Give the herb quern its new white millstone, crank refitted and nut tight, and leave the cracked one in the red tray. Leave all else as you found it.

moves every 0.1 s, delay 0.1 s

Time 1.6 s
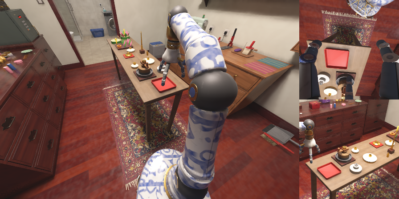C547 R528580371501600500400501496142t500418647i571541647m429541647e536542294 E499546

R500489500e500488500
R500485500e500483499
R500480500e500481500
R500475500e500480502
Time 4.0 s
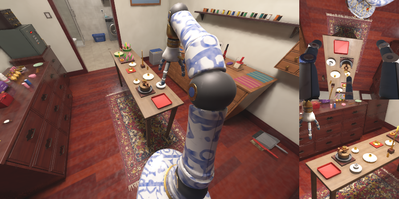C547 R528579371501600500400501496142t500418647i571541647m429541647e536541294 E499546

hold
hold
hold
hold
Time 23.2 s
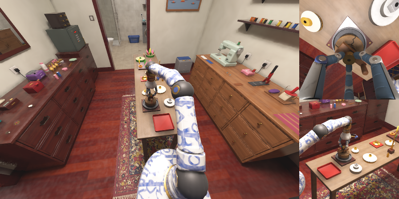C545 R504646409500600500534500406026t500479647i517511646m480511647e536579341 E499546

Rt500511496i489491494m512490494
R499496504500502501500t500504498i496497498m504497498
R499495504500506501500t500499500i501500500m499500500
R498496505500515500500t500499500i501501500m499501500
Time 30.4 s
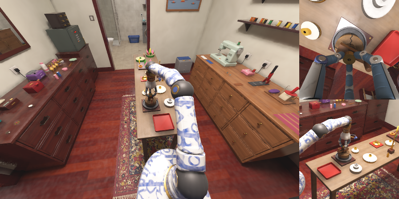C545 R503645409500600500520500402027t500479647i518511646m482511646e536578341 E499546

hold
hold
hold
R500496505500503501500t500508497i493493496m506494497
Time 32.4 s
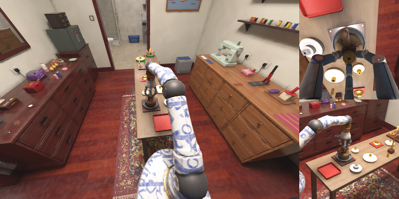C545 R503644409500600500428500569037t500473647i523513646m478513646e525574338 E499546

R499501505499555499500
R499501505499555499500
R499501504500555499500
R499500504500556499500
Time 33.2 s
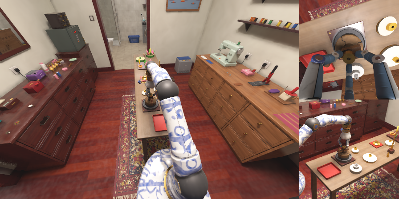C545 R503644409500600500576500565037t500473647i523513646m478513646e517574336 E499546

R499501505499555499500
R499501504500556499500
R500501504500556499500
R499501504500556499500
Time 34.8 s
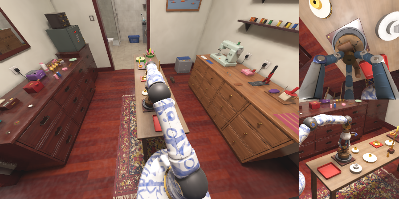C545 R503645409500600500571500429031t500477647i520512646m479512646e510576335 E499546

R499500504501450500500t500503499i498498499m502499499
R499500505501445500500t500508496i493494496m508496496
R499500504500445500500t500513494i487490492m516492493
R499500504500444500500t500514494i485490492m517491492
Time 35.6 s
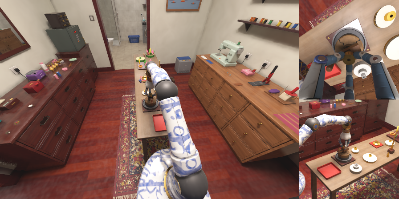C545 R503645409500600500570500571027t500479646i518510646m481511645e517574336 E499546

R500499504500445501500
R500499505500445501500
R500499505501444501500
R500499505501444500500
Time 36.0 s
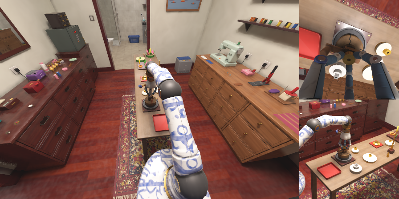C545 R503645409500600500494500600027t500479646i518510646m481511646e521574337 E499546

R500499504500444500500
R500499505500444500500
R500499505500445501500m513490493
R499499505500445501500
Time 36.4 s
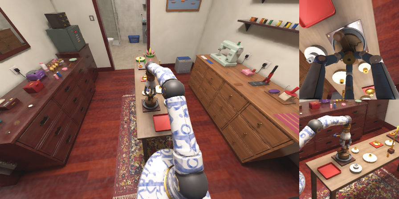C545 R503645409500600500422500562027t500479646i518510646m481511646e525574338 E499546

R499499505501445501500
R499499505501445501500
R499499505501444501500
R499498505501444500500
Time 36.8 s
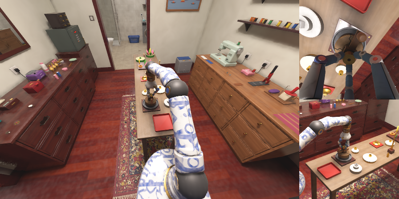C545 R503645409500600500401500484027t500479646i518511646m481511646e529575339 E499546

R499498505501444500500
R499498505500445501500
R499498505500444501500
R499498505501444501500
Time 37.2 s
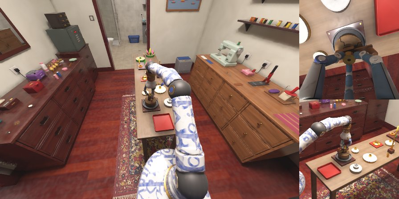C545 R504645408500600500455500411027t500479646i518511646m481511646e533577340 E499546

R499498505501445501500
R499498505501451501500
R498498505500459501500i486491492m514489492
R498498505500475500500
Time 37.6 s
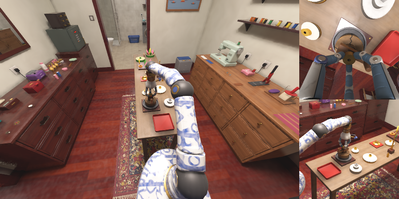C545 R504645409500600500519500402027t500479646i517511646m481511646e536578341 E499546

hold
hold
R499498505500500501500
hold
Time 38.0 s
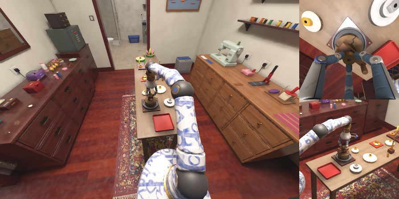C545 R504645409500600500534500406027t500479646i517512646m480511646e536579341 E499546

hold
R498497504500503500500t500509496i490492495m511492495
R498496504500506500500t500503499i496497499m504497499
R499496505500515501500t500499500i500501500m499500500
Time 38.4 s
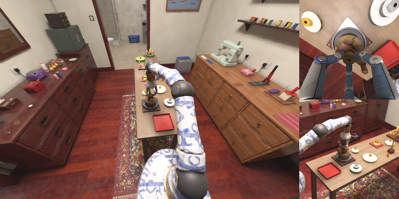C545 R503645409501600500531500405028t500479647i518511646m480512646e536578341 E499546

R499496505500526501500t500499500i500501500m499500500
R499498504499539500500t500498500i501501499m498500499
R498501504499550500500t500497500i501501499m498501499
R498501504499554500500i501501499
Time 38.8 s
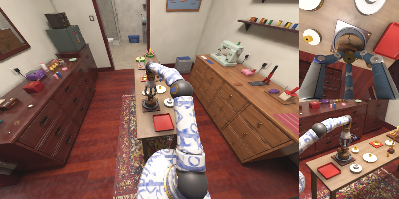C545 R503644409500600500476500403032t500477647i520513647m478512646e534577340 E499546

R499501504499555500500i500501499m499500500
R499501505499555500500
R500500505499555500500m501499500
R499500504499556500500t500499500i501500501
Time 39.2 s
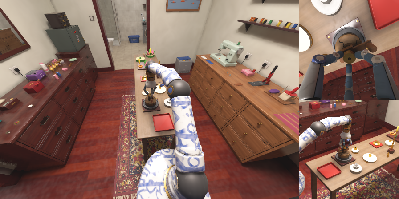C545 R503644409500600500417500444034t500475647i521513646m477513646e531576339 E499546

R499501504499555500500
R499501504499556499500m500500501
R499501504499556499500i501500500m499501501
R499500505499555500500
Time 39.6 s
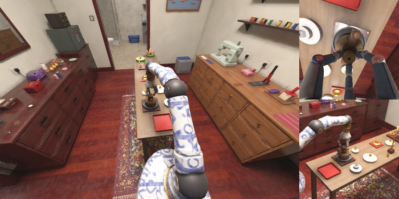C545 R503644409500600500403500524035t500474647i522514647m478512646e527574338 E499546

R499500505499555500500t500499500
R499500504499555500500
R499501504499556500500
R500501504499556500500
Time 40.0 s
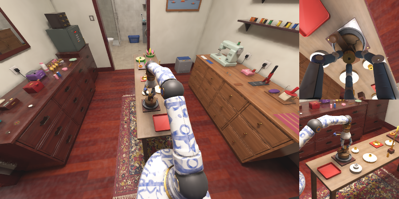C545 R503644409500600500462500593037t500473647i522514647m477513647e523574337 E499546

R500501505499555499500
R499500505500555499500
R499500505500555499500
R500500504499555499500
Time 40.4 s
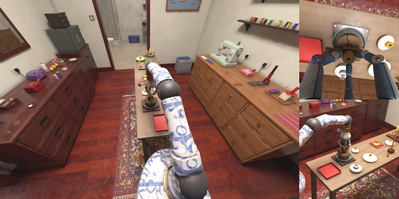C545 R503644409500600500543500590037t500473647i522514647m477513647e519574336 E499546

R499501504499555500500
R499501504500556500500
R499501504500555499500
R499500505499555499500
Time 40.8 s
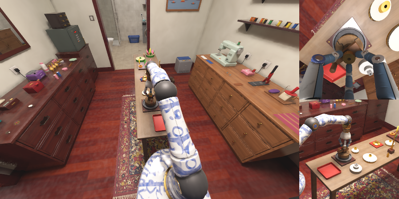C545 R503644409500600500596500528037t500473647i522514647m477513647e515574335 E499546

R499501505499555499500
R500501505500555499500
R500502504500554499500
R499502504500550499500
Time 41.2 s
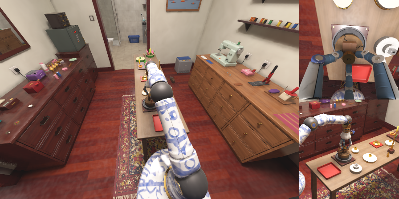C545 R503644409500600500586500448037t500473647i522514647m477513647e511576335 E499546

R499502505500541500500
R499501505500524500500
hold
hold
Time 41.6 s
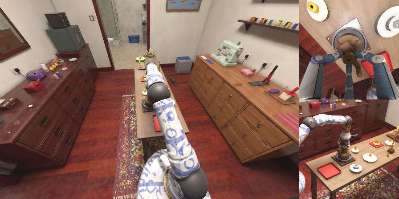C545 R503645409500600500559500419037t500473647i522514647m477513647e510576335 E499546

hold
R499500505500498500500t500505500i496497500m505498500
R499500505500495500500
R499500504500487500500t500505500m505497500
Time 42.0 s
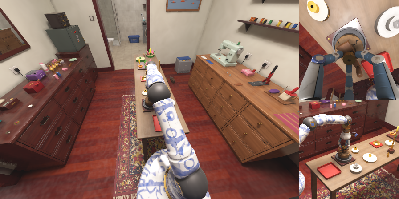C545 R503645409500600500562501422031t500477647i520512647m479512647e510576335 E499546

R499500504500476500500t500505500m501500500
R499500505500462500500t500501499m503499499
R500500505500452500500t500506497i492495496m510497496
R500500504500447500500t500510495i486491493m517493492
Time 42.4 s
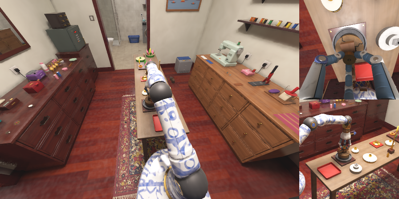C545 R503645409500600500593500464029t500478647i519511647m479511647e513576335 E499546

R500500504501447500500t500513494i483490491m520491490
R499500505501447500500i484491492
R499499505500446500500i484492492m518492491
R499499505500446501500
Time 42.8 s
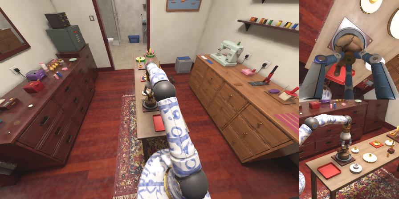C545 R503645409500600500590500543027t500479646i518510646m481510647e516575336 E499546

R500499505500446501500
R500499505500446501500
R499499505500446500500
R499499505501446500500
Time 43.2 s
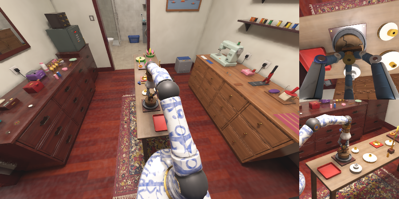C545 R503645409500600500542500591027t500479646i518510646m481509646e519574336 E499546

R499499505501446501500
R499499505500446501500
R499499505500446501500
R499499505500446501500i484493492m518494491
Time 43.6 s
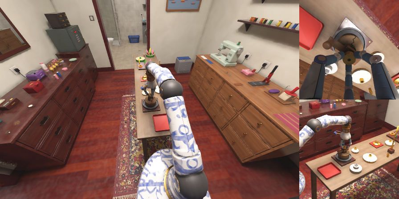C545 R503645409500600500462500593027t500479646i518510646m481509646e523574337 E499546

R499499505501446501500
R499499505501446500500
R499499504500446500500
R499500504500446500500
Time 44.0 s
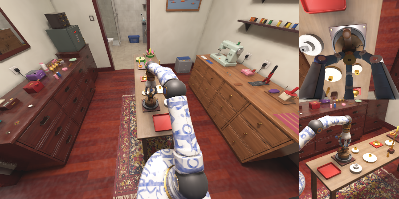C545 R503644409500600500407500536026t500480646i519510646m482511646e526574338 E499546

R499500504500447501500
R499500504500447501500i482493492m517491492
R498500505501446501500
R499500505501446501500
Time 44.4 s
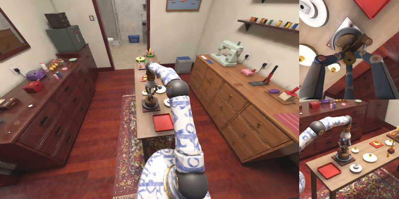C545 R503645409500600500414500449026t500480646i519510646m481511646e531576339 E499546

R499499504501446500500
R499499504501447500500
R499498504500449501500
R499497505500461501500
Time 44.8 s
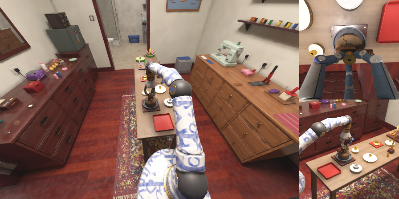C545 R504644409500600500477500403026t500480646i519511646m481511647e534577340 E499546

R499497505500476500500i482493491m518491491
R499498505500488500500
Rt500509497i484495493m515493493
Rt500507497i486496494m513494494
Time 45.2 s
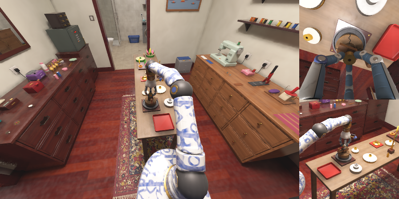C545 R503643409500600500500500400026t500480646i519511646m481511647e535578341 E499546

hold
R499499504
R499493504t500507497
R501487504500502500500
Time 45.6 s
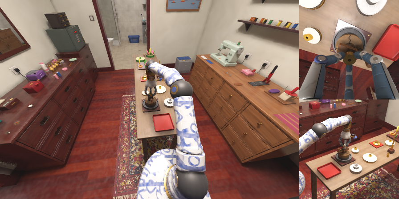C545 R503642409500600500499500400027t500480646i518511646m481511647e535577340 E499546

R507484501500505500500
R515486497500509500500t500508497m515494493
R528496491499514500500t500509496i484494493m517493492
R540508486499518500500t500510496i483493492m518492491
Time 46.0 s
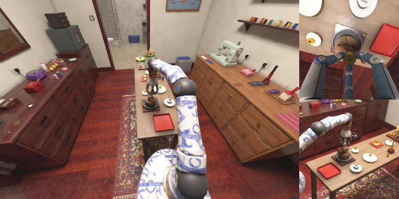C545 R508637406500600500489500401027t500480646i518511646m481511647e537573338 E499546

R544517484500520500500t500511495i482493491m519492490
R545522483499521500500
R544527484499521500500m519492491
R543530485499521500500
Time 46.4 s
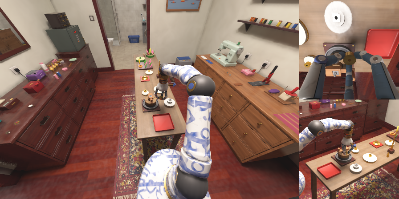C545 R528645398500600500459500409026t500480646i518511646m481511646e547564330 E499546

R541531485500521500500
R540533485500521500500
R535534487499519500500
R529534490499518500500
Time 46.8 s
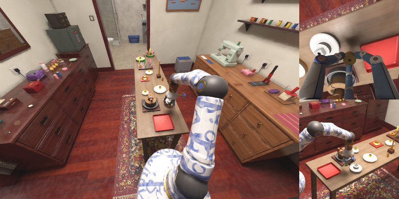C545 R547661390500600500431500428026t500480646i518511646m481511647e556562326 E499546

R518528495500513500500
R509519499500508500500
R503509501500504499500
hold
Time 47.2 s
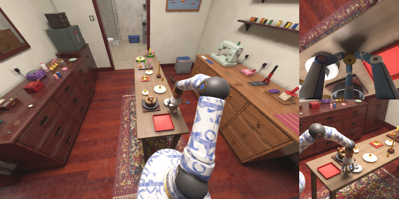C545 R553670387500600500421499439026t500480646i518511646m481511647e558564327 E499546

hold
R500501503
hold
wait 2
R500507503
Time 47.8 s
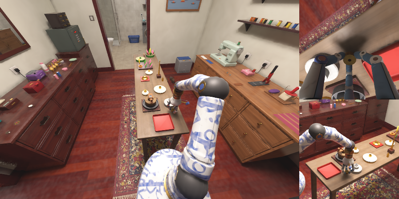C545 R553670387500600500421500439026t500480646i518511646m481511647e558564327 E499546

R500514503500500501500
R500514503
R500511502
hold
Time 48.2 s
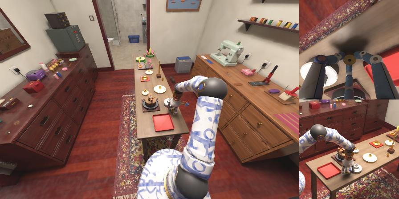C545 R553675387500600500421500439026t500480646i518511646m481511647e558566329 E499546

hold
Rt500510496i481494491m519492491
hold
Rt500494499i502501499m499501499
Rt500496498i504501499m493504501
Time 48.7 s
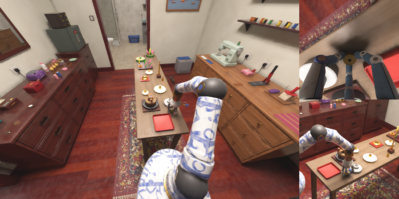C545 R553676387500600500421500439026t500480646i518512646m481511647e558567329 E499546

Rt500496498m492505502
Rt500493500i504502499m492505502
R500502503t500492502i506503501m492505502
Ri506503501m491505501
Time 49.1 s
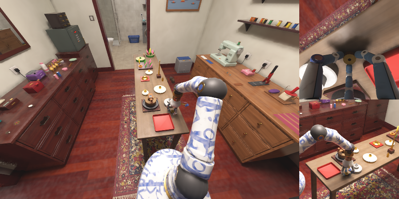C545 R553675387500600500421500439040t500473644i523513645m473516648e558567330 E499546

Rm491505502
R500501502i502501501m491505501
Rt500499501m491505501
Rm491505501
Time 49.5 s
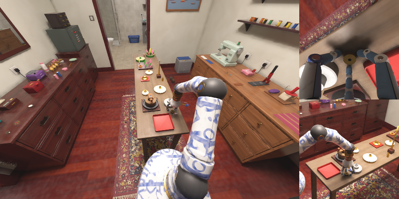C545 R553675387500600500421500439054t500469646i528516646m464521650e558566329 E499546

Rm491505500
Rm491505500
Rm491505500
Rm491505499
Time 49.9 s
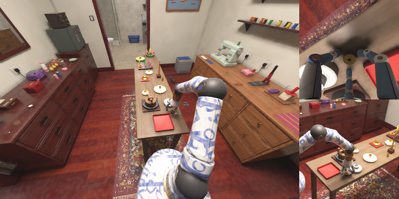C545 R553676387500600500421500439062t500468647i528516647m455526650e559566329 E499546

Rm491506499
R500497503m491505499
R500489503m491505498
R497482504500502500500m491505498
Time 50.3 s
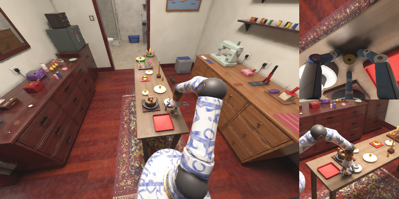C545 R553674387500600500421500439070t500468647i528516647m444532649e558565328 E499546

R493479505500507500500m492505498
R484473509500513500500
R475467513499518500500m495503499
R466463516499522500500m496502499
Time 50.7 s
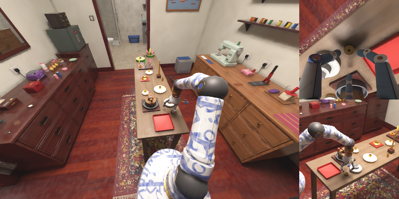C545 R549665389500600500415500448076t500468647i528516647m436537648e555562326 E499546

R461461518499524500500
R459463518499524500500
R457465520500524500500
R455468521500525500500
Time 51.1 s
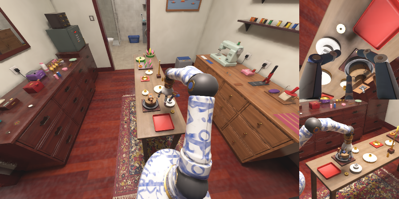C545 R530646396500600500401500485079t500468647i528516647m433539647e542560327 E499546

R452471522499525501500
R455480521500522501500
R460492519500519500500
R470506515500516500500
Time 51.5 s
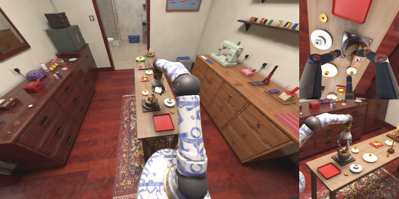C545 R511635403500600500402500520079t500468647i528516647m433539647e530567333 E499546

R481520512500514501500
R491526508500510501500
R497527505
R498524504
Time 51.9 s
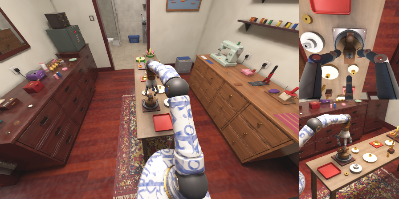C545 R504643406500600500407500537079t500468647i528516647m433539647e527571336 E499546

R499521504
R499514504
R500507503
hold
